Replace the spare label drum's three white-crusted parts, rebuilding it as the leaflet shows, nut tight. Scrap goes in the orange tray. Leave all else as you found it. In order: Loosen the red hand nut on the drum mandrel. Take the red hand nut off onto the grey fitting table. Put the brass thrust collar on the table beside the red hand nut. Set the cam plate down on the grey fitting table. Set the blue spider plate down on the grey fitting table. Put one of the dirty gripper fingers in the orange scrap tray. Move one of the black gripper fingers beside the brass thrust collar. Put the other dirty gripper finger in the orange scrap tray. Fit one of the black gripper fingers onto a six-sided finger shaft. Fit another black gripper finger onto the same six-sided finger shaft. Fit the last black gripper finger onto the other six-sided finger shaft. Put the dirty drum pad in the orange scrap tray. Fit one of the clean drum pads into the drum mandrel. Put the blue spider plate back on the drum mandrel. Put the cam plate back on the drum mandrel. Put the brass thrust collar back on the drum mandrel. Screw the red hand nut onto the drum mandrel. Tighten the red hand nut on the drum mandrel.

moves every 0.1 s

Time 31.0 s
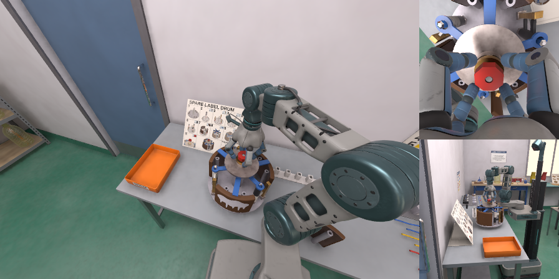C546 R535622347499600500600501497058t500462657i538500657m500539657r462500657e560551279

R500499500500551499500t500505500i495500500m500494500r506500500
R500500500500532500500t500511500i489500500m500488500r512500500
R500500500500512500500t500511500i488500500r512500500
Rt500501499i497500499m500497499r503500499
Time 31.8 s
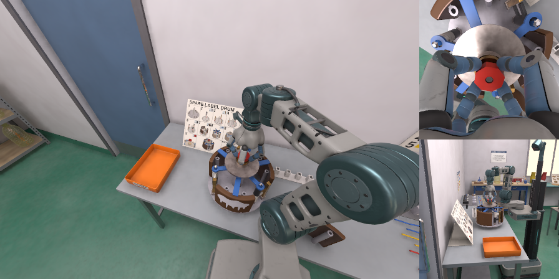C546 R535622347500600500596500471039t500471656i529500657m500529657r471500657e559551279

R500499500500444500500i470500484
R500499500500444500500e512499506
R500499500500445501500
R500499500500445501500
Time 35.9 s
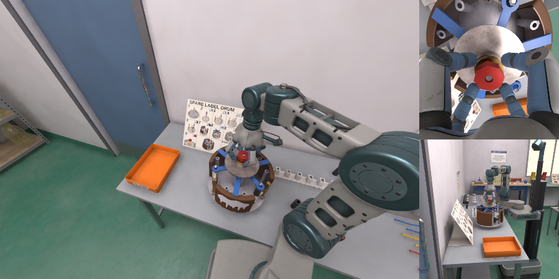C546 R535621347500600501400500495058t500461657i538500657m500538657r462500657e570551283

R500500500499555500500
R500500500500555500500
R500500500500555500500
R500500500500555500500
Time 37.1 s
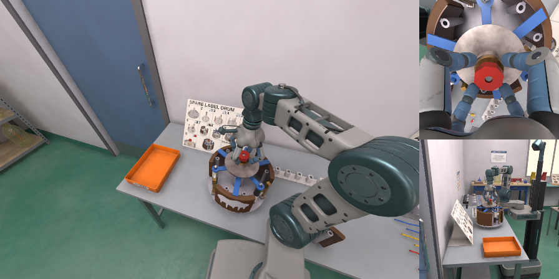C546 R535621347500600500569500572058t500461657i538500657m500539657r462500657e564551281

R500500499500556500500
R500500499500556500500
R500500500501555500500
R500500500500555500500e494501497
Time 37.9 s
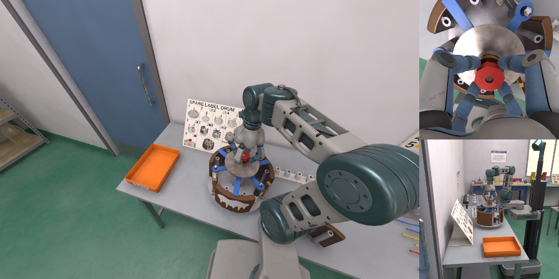C546 R535621347499600500581500441045t500468657i532500657m500532657r468500657e559551278

R500500500500496500500t500505498i491500497m500491497r508500497
R500500500500477500500t500513493i479500490m500479490r521500490
R500500500500456500500t500520489i468500483m500468482r531500483
R500499500500446500500m500469483
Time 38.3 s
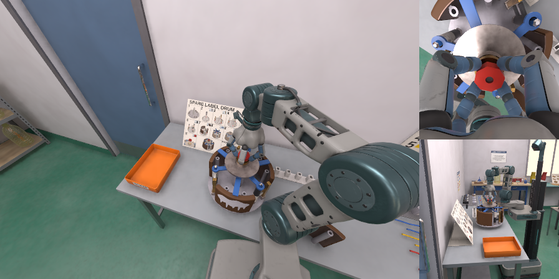C546 R535621347500600500592500461041t500471657i530500657m500530657r471500657e560551279

R500499500500444500500t500519491i470500484m500470484
R500499500500444500500t500518492r529500485
R500499500500445501500
R500498500500445501500
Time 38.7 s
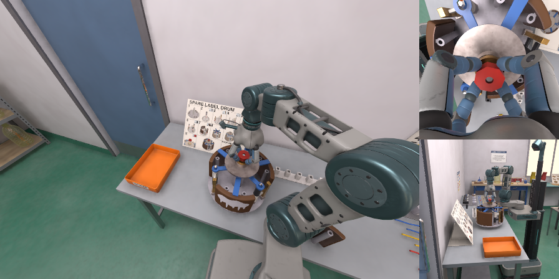C546 R535621347500600500591500541040t500471656i530500657m500530657r471500656e563551281

R500498500500444500500
R500499501500444500500
R500499501500444500500
R500498500500445500500
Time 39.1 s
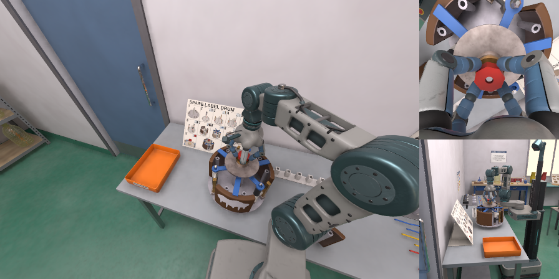C546 R535621347500600500520500598040t500471656i530500656m500530657r471500656e566551282

R500498500500445500500
R500499501499444500500
R499499500499444500500
R499499500500445500500
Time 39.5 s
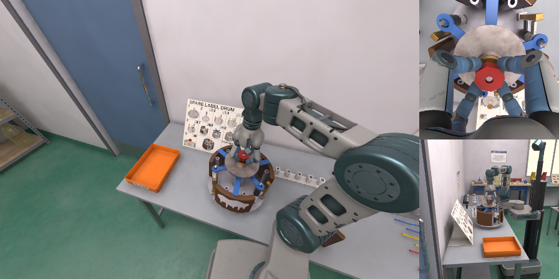C546 R535621347500600500441500581040t500471656i530500656m500530657r471500656e568551283

R499499500500445500500
R499499500500444500500
R499499500500444500500
R499498500500445500500
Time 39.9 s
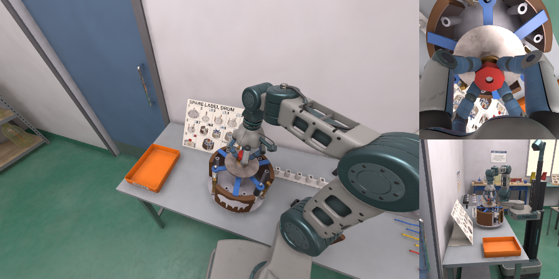C546 R535621347500600500402500521040t500471656i530500656m500530657r471500656e569551283

R499498500500445500500
R499499500500444500500
R500499500500444500500
R500498500500444500500
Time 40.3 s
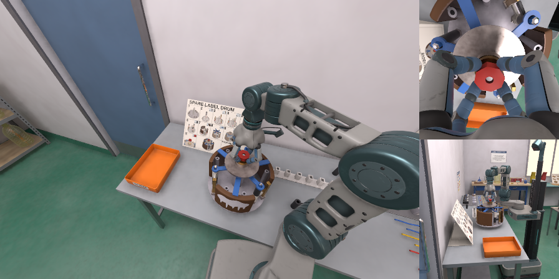C546 R535621347500600500425500434040t500471656i530500657m500530657r471500656e570551284

R500498500500445500500
R500499499501445500500
R500499499501448500500
R500499500500467500500
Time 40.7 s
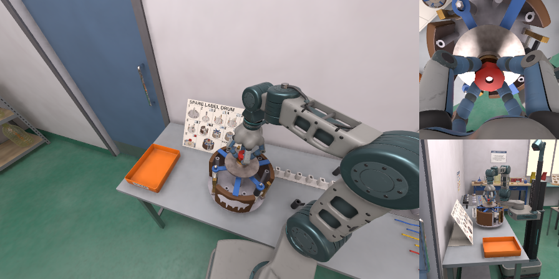C546 R535621347500600500487500401040t500471656i530500656m500530657r471500656e571551284

hold
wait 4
R500498500
hold
hold
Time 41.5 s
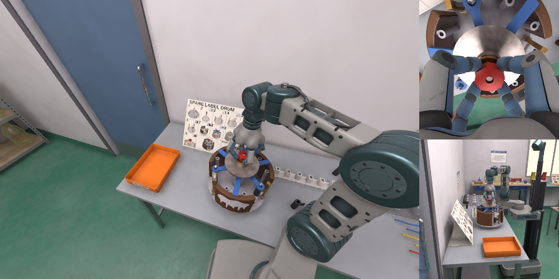C546 R535621347500600500506500400040t500471656i530500657m500530657r471500656e571551284

Rt500509496i484500493m500484493r515500493
Rt500499500i501500500m500499500r499500500
Rt500498500i502500500m500502500r498500500
R500498500501504500500t500496500i504500500m500504500r496500500
R500499500500523500500t500494500i506500500m500506500r494500500
R500500499500544500500t500494501i506500500m500506500r494500500
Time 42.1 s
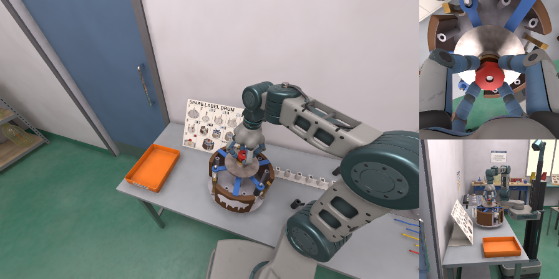C546 R535620347500600500492500400049t500466656i534500657m500534657r467500657e571551284

R500500500500554500500
R500500500500555500500t500498501m500502500r497500501
R500500500499555500500
R500500500499555500500e500500502
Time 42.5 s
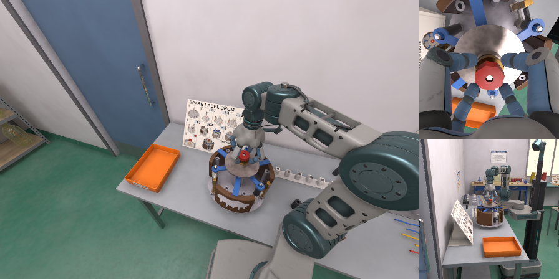C546 R535620347500600500422500438057t500462657i538500657m500538657r462500657e570551283

R500500500500555500500
R501500499500555500500i500500501
R500500500500555500500
R500500500499555500500
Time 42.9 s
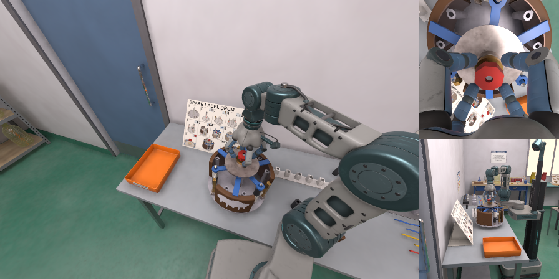C546 R535620347500600500401500516057t500462657i539500658m500538657r461500658e570551283

R500500500499555500500
R500500500500555500500
R500500500500555500500
R500500500500555500500
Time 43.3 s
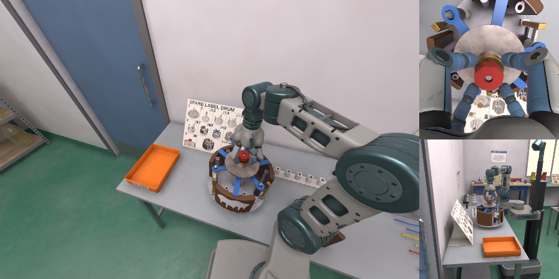C546 R535621347500600500436500577057t500462657i538500658m500538657r461500658e568551283

R500500500500555500500
R500500500500555500500e498500499
R500500500500555500500
R501500500500555500500
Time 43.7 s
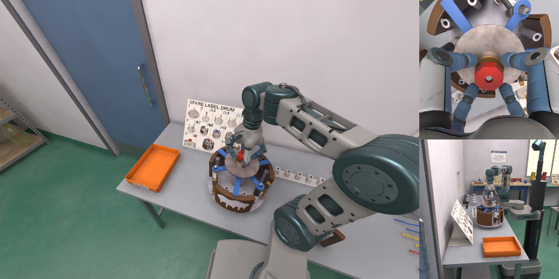C546 R535621347500600500524500597057t500462657i538500658m500538657r461500658e566551282

R500500500500555500500
R500499500500555500500
R500499500500555500500
R500500500500555500500
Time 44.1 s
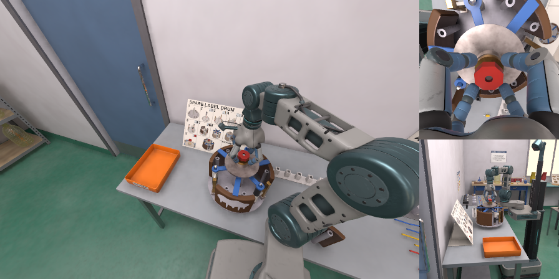C546 R535620347500600500588500548057t500462657i538500658m500538657r461500658e563551281

R500500500500555500500
R500500500500555500500e495501497
R500500500500555500500
R500500500500551500500t500506500i493500500m500495500r506500500
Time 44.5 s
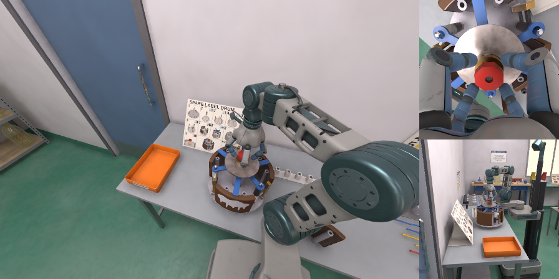C546 R535620347500600500595500468057t500462657i538500658m500538657r461500658e560551279

R499500500500532500500t500512500i487500500m500488500r512500500
R500500500500512499500t500512500i487500500r512500500
Rt500505500i497500500m500494500r506500500
R500500499500496500500t500505498i492500496m500493497r507500497
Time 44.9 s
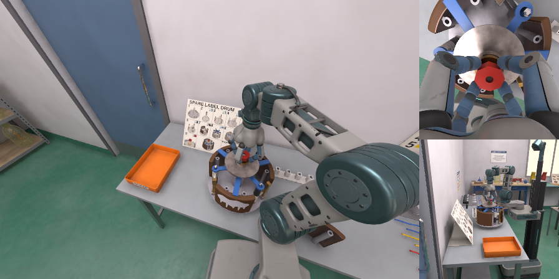C546 R535620347500600500581500442044t500470659i532500659m500533659r468500659e558551279

R501500499500477500500t500513494i479500490m500480491r519500491
R501500500500456500500t500520490i468500484m500470485r529500485
R501500500500446500500t500522489i466500482m500468483r532500483
R501499500500444500500i466500482m500467483r532500483
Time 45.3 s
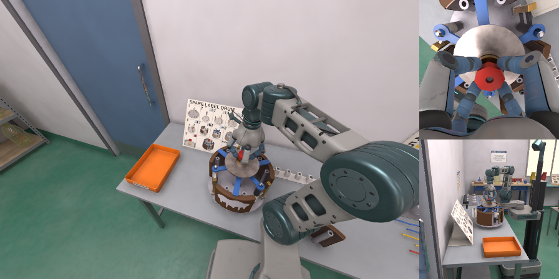C546 R535620347500600500600500491041t500471657i530500658m500531658r470500657e561551280

R501499500500443501500
R501499500500443501500
R501499500500444500500m500467483
R501499501500444500500
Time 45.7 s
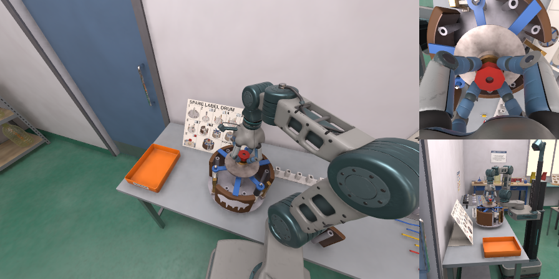C546 R535620347500600500573500569041t500471657i530500658m500531657r470500657e564551281

R501499501500445500500
R500499501500445500500
R500499501500444500500
R500499501499444500500
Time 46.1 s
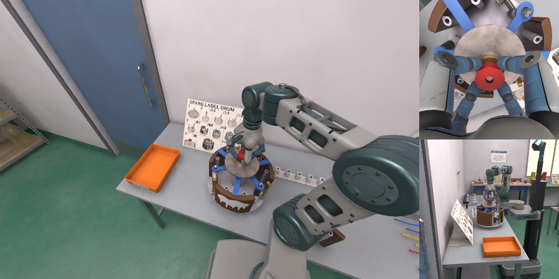C546 R535620347500600500509500600041t500471657i530500658m500531657r470500657e567551282

R500499501499445500500
R500499501500445500500
R500499501500444500500
R499499501500444500500
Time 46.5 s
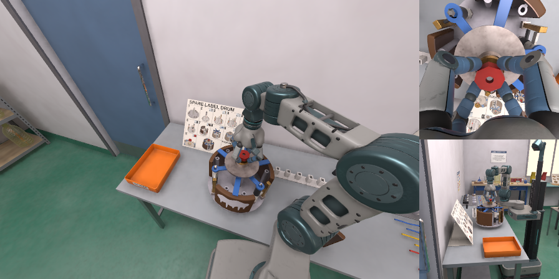C546 R535620347500600500425500566041t500471657i530500658m500531657r470500657e568551283

R499499501500444500500
R499499501500444500500
R499499500500445500500
R499499500500445500500
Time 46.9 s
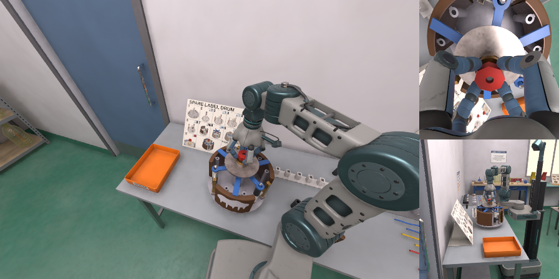C546 R535620347500600500401500489041t500471657i530500658m500531657r470500657e570551283

R499499500500444500500
R499499500500444500500
R499499500501444500500
R499499499501445500500
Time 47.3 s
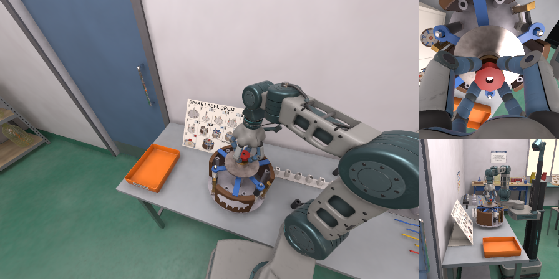C546 R535620347500600500441500419041t500471657i530500658m500531657r470500657e570551284

R499499499501445500500
R499499499500448500500
R500499499500467500500
hold
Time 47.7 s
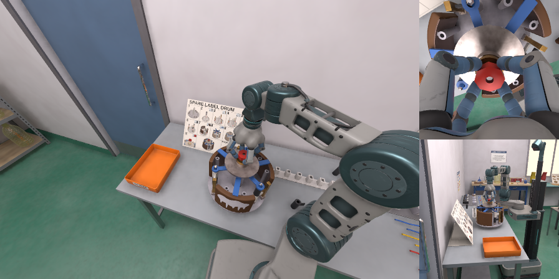C546 R535620347500600500506500400041t500471657i530500658m500531657r470500657e571551284

hold
R500499499500500500500
hold
Rt500516493i474500487m501474488r525500488
Rt500506498i491500497m500491497r509500497
Rt500499500i501500500m500501500r499500500
Rt500497500i503500500m500503500r497500500
R500500499500505500500t500495500i505500500m500505500r495500500
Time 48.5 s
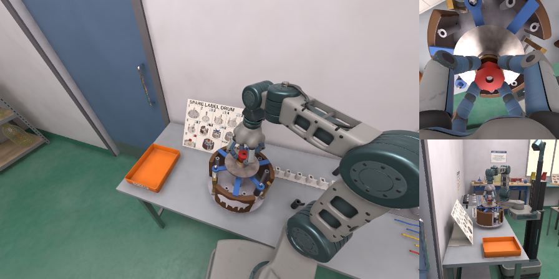C546 R535620347500600500508500400046t500469657i533500658m500533658r468500658e571551284

R500500499500524500500t500492499i508500499m500508499r492500499
R500500500500544500500t500493500i506500500m500505500r494500500
R500500501500554500500t500496500i503500500m500502500
R500500500500555500500r499500500
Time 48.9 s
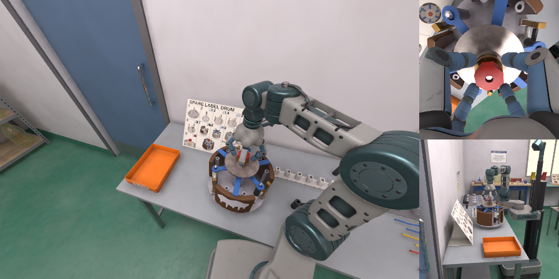C546 R535620347500600500454500411059t500461657i539500658m500539657r462500657e570551284

R500500500500555500500t500501500e501500501
R500500500500555500500
R501500500500556500500
R500500500500556500500
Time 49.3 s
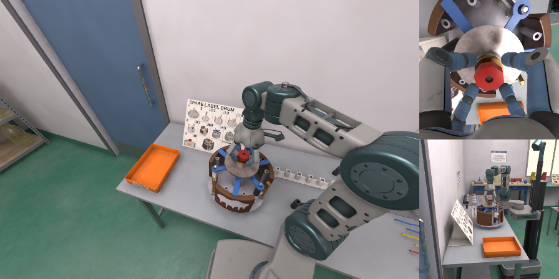C546 R535620347500600501404500474058t500462657i539500658m500539658r461500657e570551284

R500500500499555500500
R500499500499555500500
R500500500500555500500
R499500500500555500500
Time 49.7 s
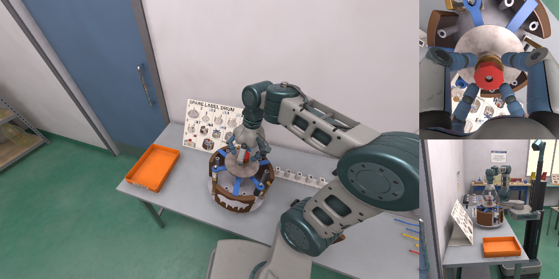C546 R535620347500600500415500553058t500462657i539500658m500539658r461500657e569551283

R500500500500555500500
R501500500500555500500
R500500500500555500500
R500499500500556500500
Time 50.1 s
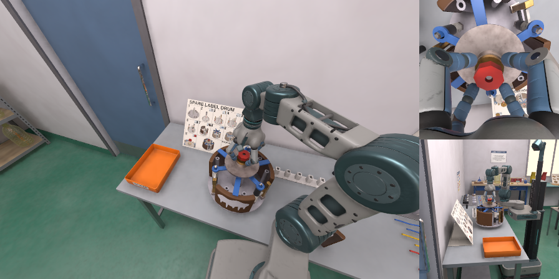C546 R535620347500600500482500598058t500462657i539500658m500539658r461500657e567551282

R500500500500556500500
R500500500500555500500e498500499
R500500500500555500500
R501500500500555500500
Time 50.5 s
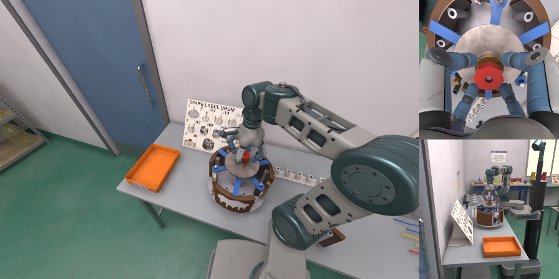C546 R535620347500600500553500585058t500462657i539500658m500539658r461500657e566551282

R500500500500555500500
R500500500500555500500
R500500500500555500500
R500500500500555500500
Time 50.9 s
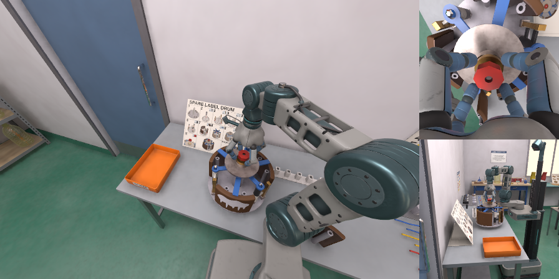C546 R535620347500600500600500508058t500462657i539500658m500539658r461500657e562551280

R499500500501555500500e494501496
R500499500501552500500t500505500i493500499m500494500r506500500
R501499499500533500500t500511500i487500499m500488500r512500500
Rt500511500i487500500m500488500r512500500
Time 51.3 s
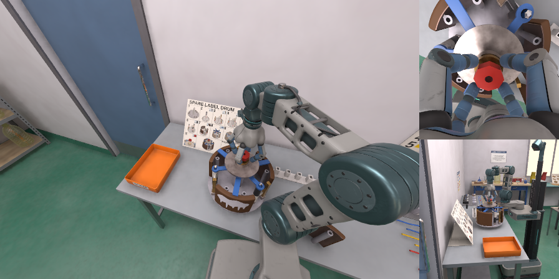C546 R535620347500600500583500445053t500464657i536500658m500536658r464500657e559551279

R499500500500501500500t500501500i497500499m500496499r503500499
R500501500500496500500t500507496i486500494m500486494r513500494
R500501500500477500500t500516492i474500486m500474486r525500487
R500500500500456500500t500521490i468500483m500468483r531500484
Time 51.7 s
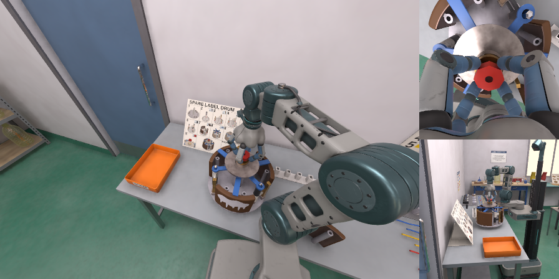C546 R535620347500600500584500447043t500469657i531500657m500531658r469500657e560551279

R500499500500446500500t500519491
R500499500500445500500i470500484m500470484
R500499500500444500500
R500499500500444500500
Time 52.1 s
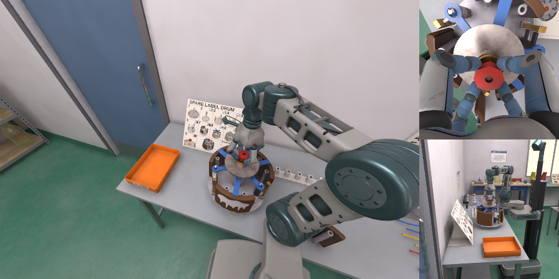C546 R535620347500600500598500522042t500470656i530500657m500530657r470500657e563551280

R500499500500445500500
R500499500500445501500
R500499500500444501500
R500499500500444500500
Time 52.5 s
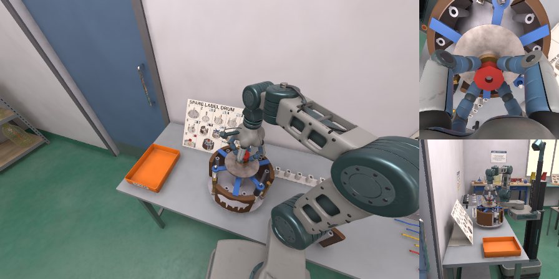C546 R535620347500600500549500587042t500470656i530500657m500530657r470500657e566551281

R500499500500445500500
R500499500500445500500
R500499500500444500500
R500499500500444500500
